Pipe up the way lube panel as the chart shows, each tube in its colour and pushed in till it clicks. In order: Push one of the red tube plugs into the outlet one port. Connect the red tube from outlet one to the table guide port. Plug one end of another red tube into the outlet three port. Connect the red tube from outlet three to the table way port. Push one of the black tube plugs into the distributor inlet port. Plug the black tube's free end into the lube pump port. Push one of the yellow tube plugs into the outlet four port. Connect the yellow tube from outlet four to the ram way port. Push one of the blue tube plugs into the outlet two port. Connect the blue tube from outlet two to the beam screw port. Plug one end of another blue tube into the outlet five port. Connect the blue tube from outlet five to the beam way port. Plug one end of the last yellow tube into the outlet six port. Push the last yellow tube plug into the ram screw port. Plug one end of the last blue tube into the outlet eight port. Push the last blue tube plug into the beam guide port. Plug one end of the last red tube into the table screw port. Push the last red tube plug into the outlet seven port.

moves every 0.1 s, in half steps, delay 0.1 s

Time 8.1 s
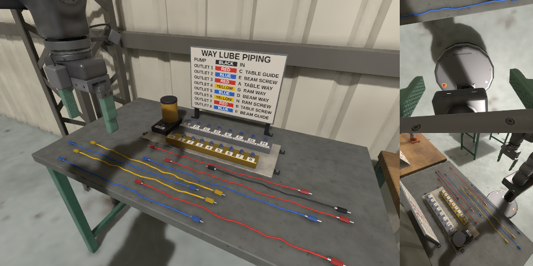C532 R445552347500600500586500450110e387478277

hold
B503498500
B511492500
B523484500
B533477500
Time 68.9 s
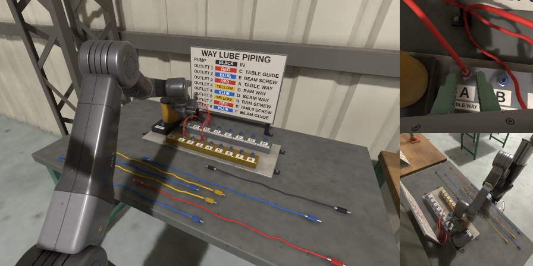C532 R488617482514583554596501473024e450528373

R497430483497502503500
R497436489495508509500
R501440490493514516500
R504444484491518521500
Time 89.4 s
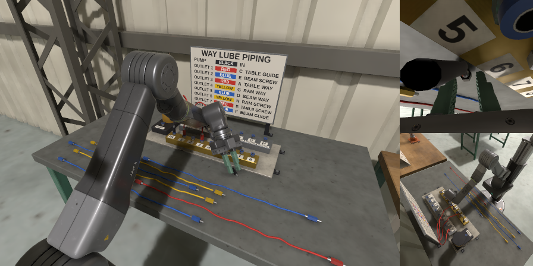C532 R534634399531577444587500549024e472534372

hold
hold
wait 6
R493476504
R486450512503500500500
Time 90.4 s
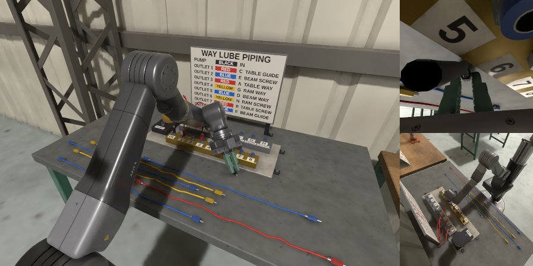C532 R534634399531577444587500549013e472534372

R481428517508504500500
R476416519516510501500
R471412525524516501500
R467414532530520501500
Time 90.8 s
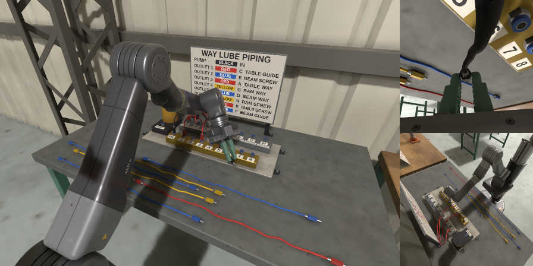C532 R530620403529580448589497546013e468527367

R460424539530520501500
R452432545531520502500
R445446552531520502500
R439458558531520502500
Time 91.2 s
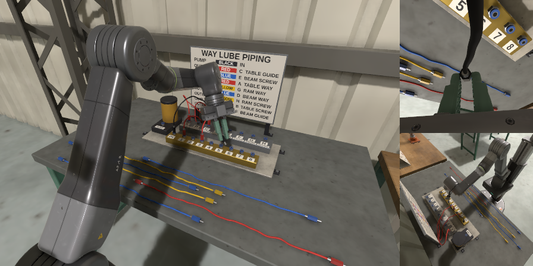C532 R522603411522591464595489531013e462519359

R434472564531520502500
R434480564533520501500
R432488565533520501500
R431488564533520501500
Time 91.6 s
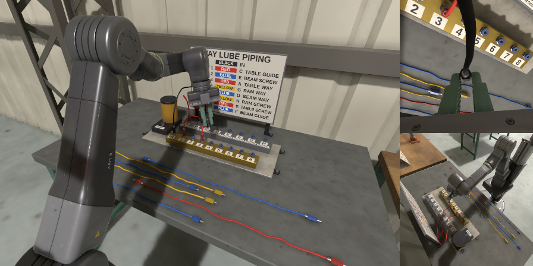C532 R508596425518597483598484512013e456515356

R431488564534520502500
R432490565534520502500
R434490564531520502500
R432490565531520502500
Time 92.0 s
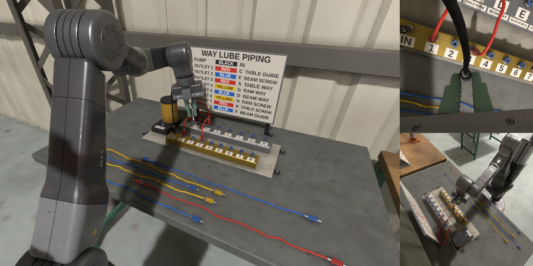C532 R491594442516598507598484491013e448513354

R432488565533520501500
R431488564533520501500
R432492563533520501500
R434496564533520501500
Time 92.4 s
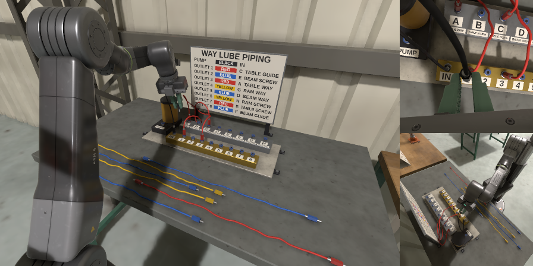C532 R476592456519594527595489472013e441512354

R434510564533518501500
R436526561531518502500
R446548551524514501500
R460568539517508500500
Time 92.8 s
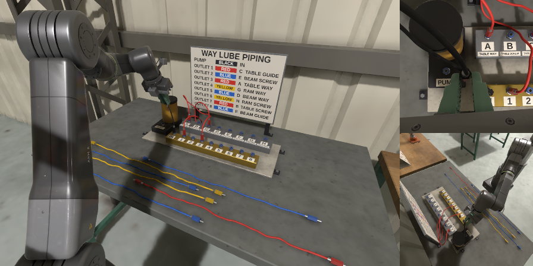C532 R462595470523586545590498457013e435515359

R474578525508504500500
R488578510
R494562503
R499544501
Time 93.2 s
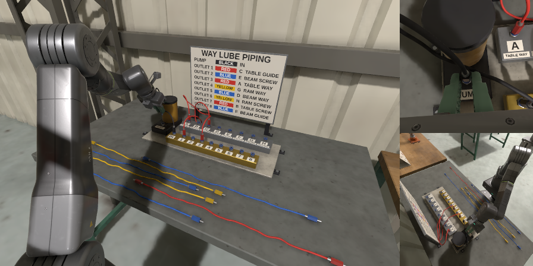C532 R457610476525584548589500455013e433520365

R499520499
R500506497
hold
hold
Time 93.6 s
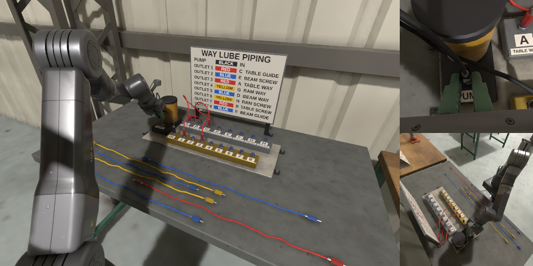C532 R456617476525584549589500455013e433522368

hold
hold
R503496497
hold
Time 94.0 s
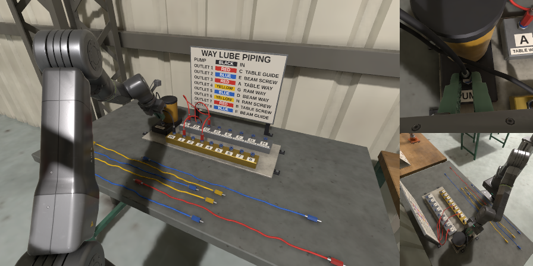C532 R456617476525584548589500455013e433522368

hold
hold
hold
R500502497
R501506499
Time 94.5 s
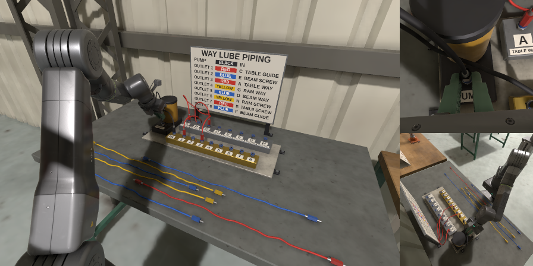C532 R457616476525584548589500455013e433522368

R501510499
R501510496
R501508496
R501508499
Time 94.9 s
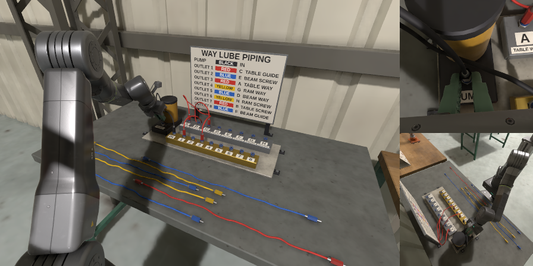C532 R457619476525584548589500455013e433523369

R500510500
R501512499
R501514499
R501514499
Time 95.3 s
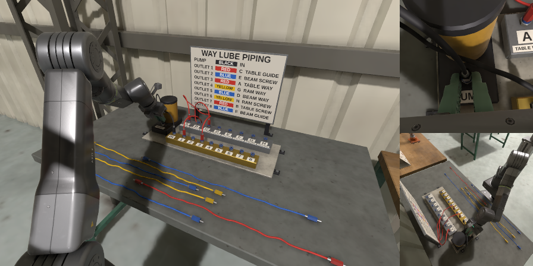C532 R457621476525584549589500455013e433524370

R501518499
R501522499
R501524499499500501500
R501524499
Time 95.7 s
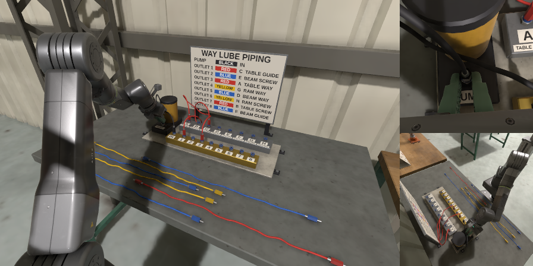C532 R457622476525583549589500455013e433524370

R501526499
R501532499
R501500499497500500500
R501498499496500502500
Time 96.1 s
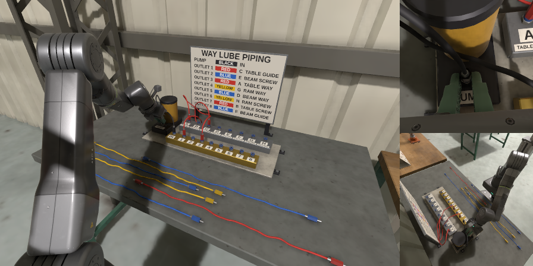C532 R457622476525582551589501455014e433524370

hold
hold
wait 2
R501494499
R501492499
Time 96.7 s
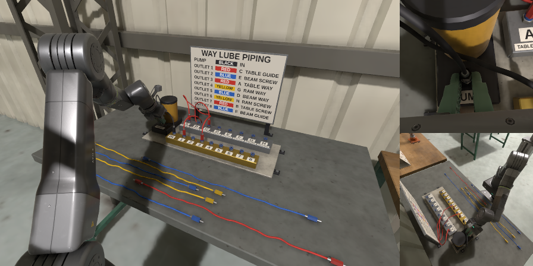C532 R457622476525584549589500455013e433524370

R501490499500500500500
hold
hold
hold
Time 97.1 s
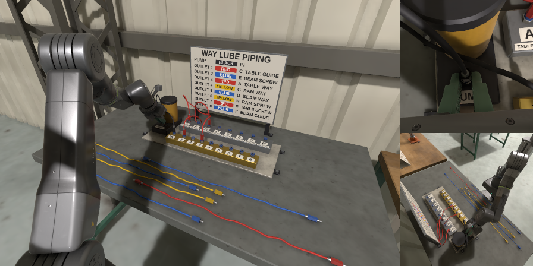C532 R457622476524584548589500455013e433524370

R500498497500500500500
hold
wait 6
R500498497500500500511
hold
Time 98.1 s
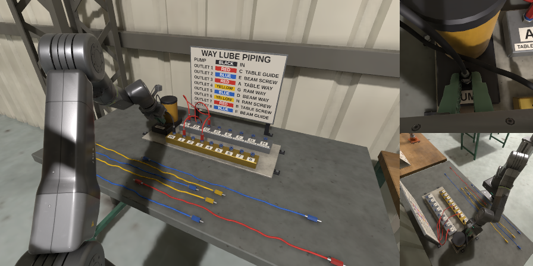C532 R457622476524584548589500455013e433524370

hold
hold
hold
R498480490503500500500
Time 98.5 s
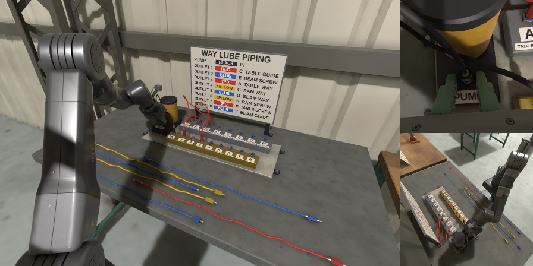C532 R456622476524584548589500455024e433524370

R494452480
R489428476500500500500
R491418480497498500500
R497418486491494497500
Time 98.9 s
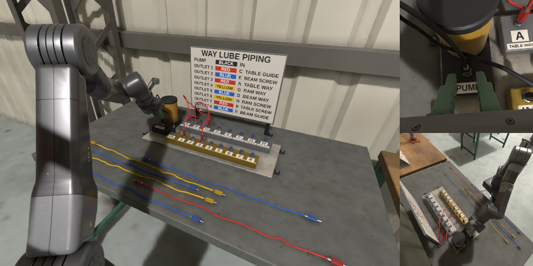C532 R455611473524584549589500455024e432519365

R501420487486490495500
R507426479479484493500
R516434466474482492500
R526448453472480492500
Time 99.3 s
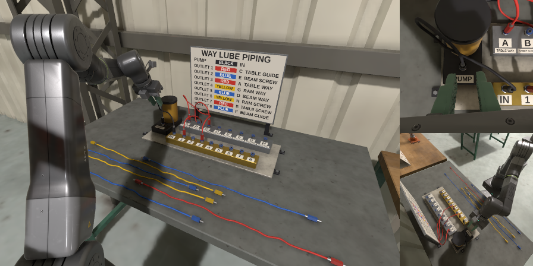C532 R456593468524589538594490466024e433514357

R533468443470480491500
R538486437470480491500
R541496434470480491520
R544504434470478491500
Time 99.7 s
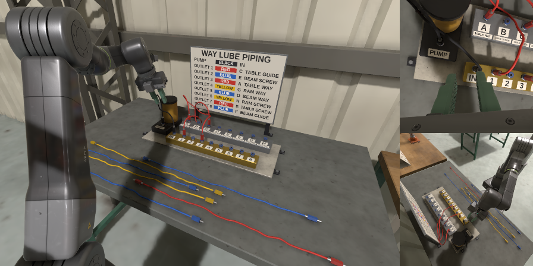C532 R463589457524594524596479482024e435512354

R542506432473478491500
R542508432473480491500
R541508434470480491500
R539510435470480491500
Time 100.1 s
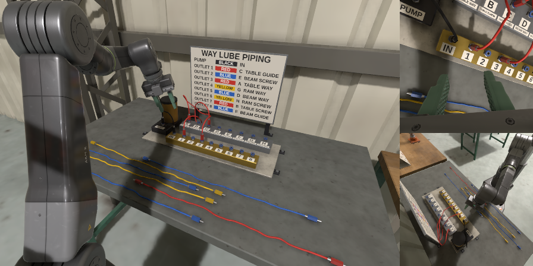C532 R473591441529596506595471507044e439510351

R541512434470480491500
R541512434470480491500
R541514437471480489500
R539514435471480489500
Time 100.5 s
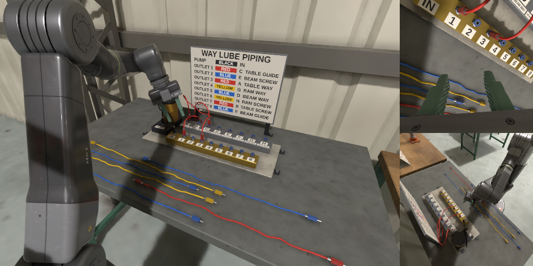C532 R482594427536593490591468528044e440509349

R538514434472480492500
R539514435472480492500
R539514435471480489500
R539514435471478489500
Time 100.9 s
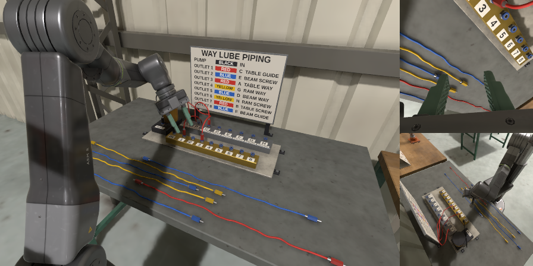C532 R490598413544586476583471548044e442508347

R539514435473478491500
R539514435472480492500
R539514435470480491500
R539518435471480489500
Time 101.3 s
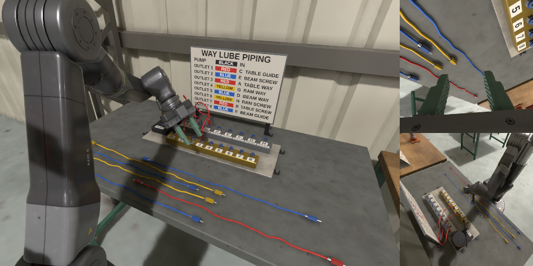C532 R498601401553578468573477564044e443508346

R537520435471480489500
R537524438471480489500
R537530441472478492500
R534538444474480492500
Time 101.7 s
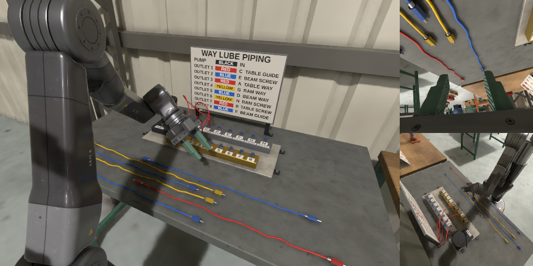C532 R506606388564566461560488579044e445508345

R528546450476482491500
R522548463481486493500
R516542474490494499500
R508526486497498500500
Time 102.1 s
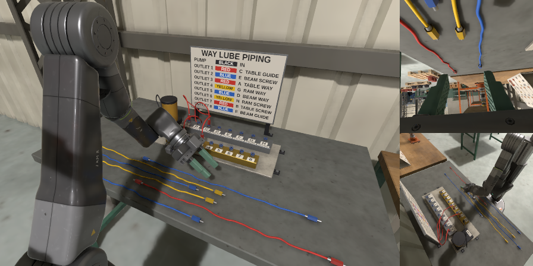C532 R512617378572557459550499587044e450511352

R501512493
hold
hold
hold
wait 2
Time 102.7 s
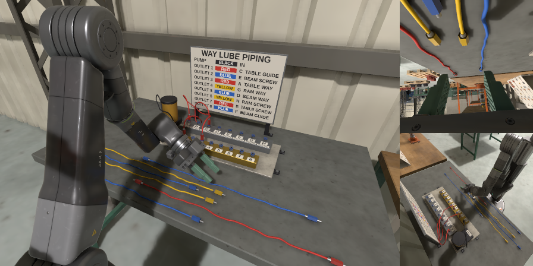C532 R513619377572556459550500587044e450512352

R499498499
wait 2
R501502499500500500480
R513520493499498499500
R521542487
R524556484500498500500
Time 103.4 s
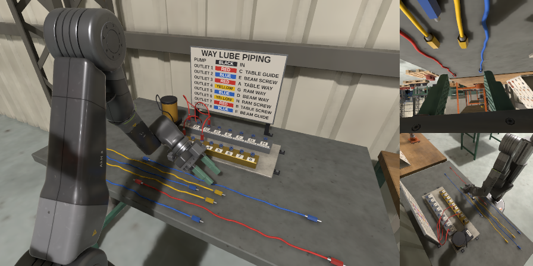C532 R515623376572556459549500587032e452514356

R518556487500498500500
R511546491
R504534496
R500518497
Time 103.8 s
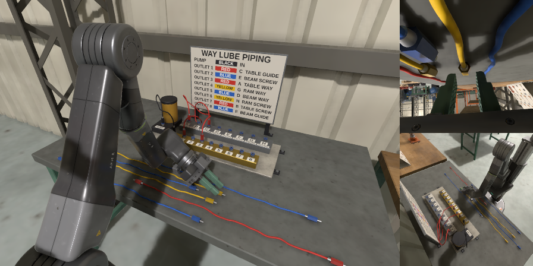C532 R518633375573555460548500587024e456519361

hold
hold
R499498499500500500476
hold
hold
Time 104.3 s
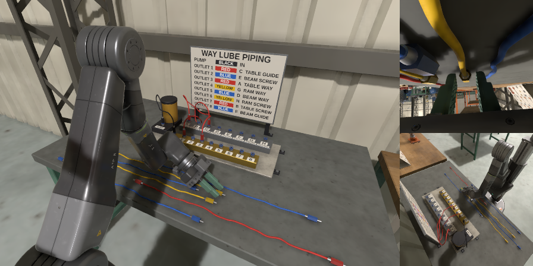C532 R518634375573555460548500588024e457520363

hold
hold
hold
R500480503
R499460507501500501500
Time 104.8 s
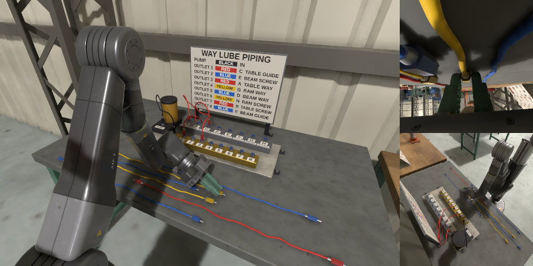C532 R518633375573555460548500588013e457519362

R497454509506504503500
R499460510511508503500
R500462511518514504500
R497460511526518508500
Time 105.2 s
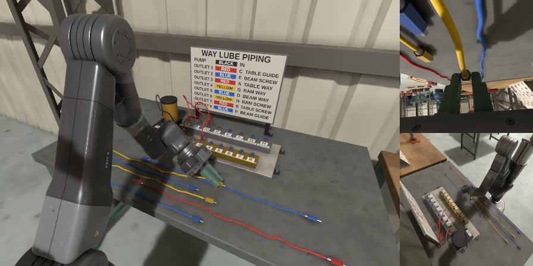C532 R518624378569561460554494584013e454514354

R496462513530520509500
R496464516530522509500
R496466518527522509500
R495468523527522509500
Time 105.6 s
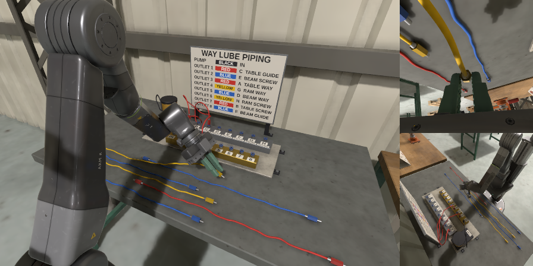C532 R517617381560572464565482574013e453509347

R492470526530522509500
R492472528530522509500
R492476528530522509500
R491480530530520509500
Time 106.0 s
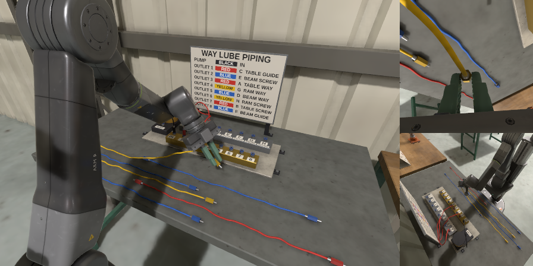C532 R515611387549583472578473557013e452506341

R489484531530520509500
R488486533529522511500
R490488534529522511500
R490492534530522509500
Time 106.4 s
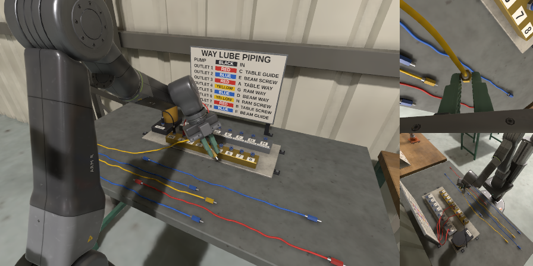C532 R513607395538591486589468534013e452504337

R490494534530522509500
R488494536530520509500
R491496536530520509500
R491498536530522509500
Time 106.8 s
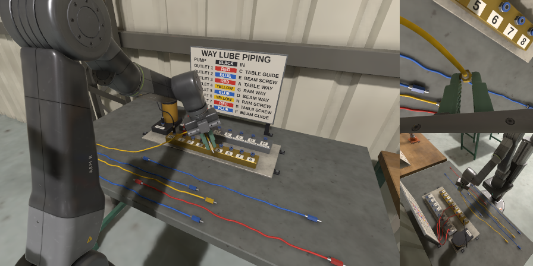C532 R511607403531595502594469512013e452504335

R494500536530522509500
R494500536530520509500
R497502535530520509500
R497504535530522509500
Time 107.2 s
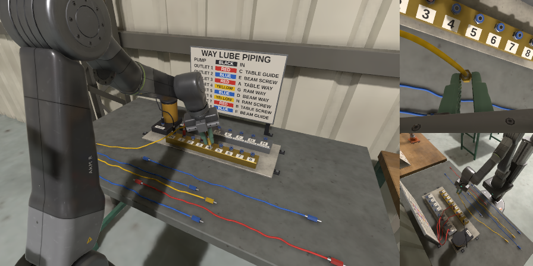C532 R510607410526595516596475493013e452504335

R499508535529522511500
R499508535529520511500
R502510535530520509500
R504510534530522509500
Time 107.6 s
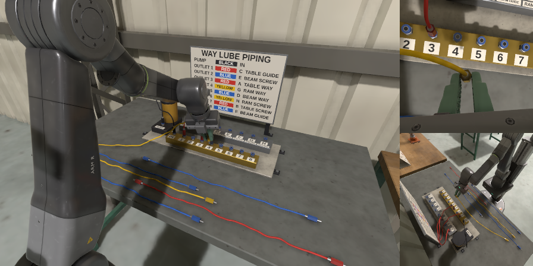C532 R510609419523592533595486472013e453504336

R505512532528520508500
R506514531526518508500
R508516532519514507500
R509516534511508503500
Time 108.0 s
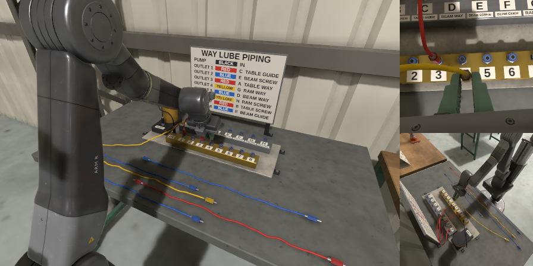C532 R512613427523585547590500456013e455506340

R508516535
R508514530
R506510517
R502502504
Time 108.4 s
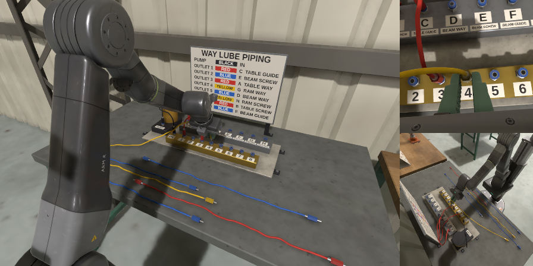C532 R513616434524584549589501455013e457509345

hold
hold
hold
R499500499
R499504499
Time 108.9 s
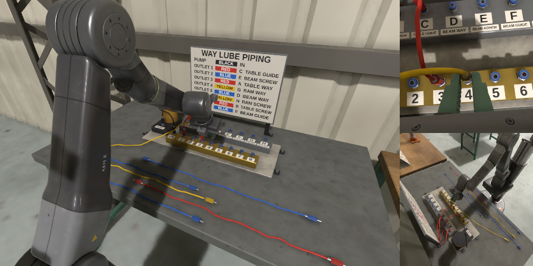C532 R513616434524584549589501455013e457510346

R499506499
R499508499
R499510499
R500510497
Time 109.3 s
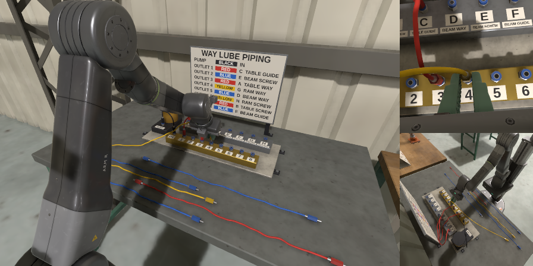C532 R513618434524584549589500455013e458510347

R500510497
R500510497
R499512499
R499514499
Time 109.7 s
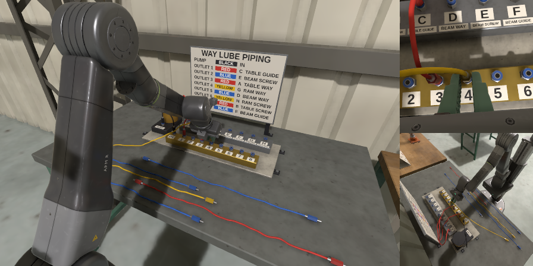C532 R513620434524584549589501455013e458511348

R499514499
R499518499
R499522499
R499526499
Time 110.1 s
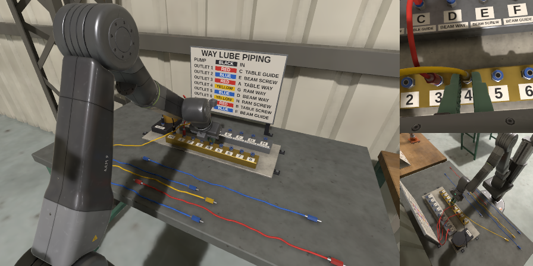C532 R513622434525583550589500455013e459511349

R499522499
R500526497
R500500500500500500500
R499500499496500502500
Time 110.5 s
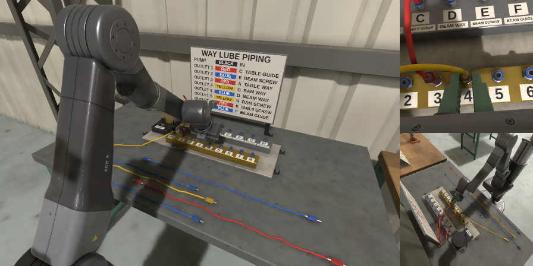C532 R513622434525582551589500455013e459511349

hold
hold
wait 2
R499500499499500501500
R497498497
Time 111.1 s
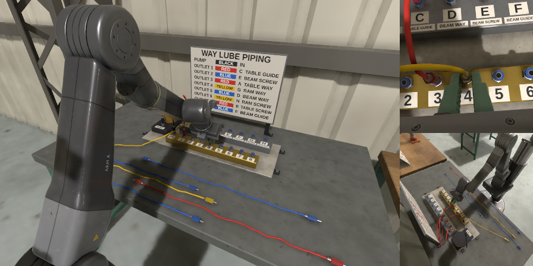C532 R514622434525583549589500455013e459511349

R498494496
hold
hold
R499498499
hold
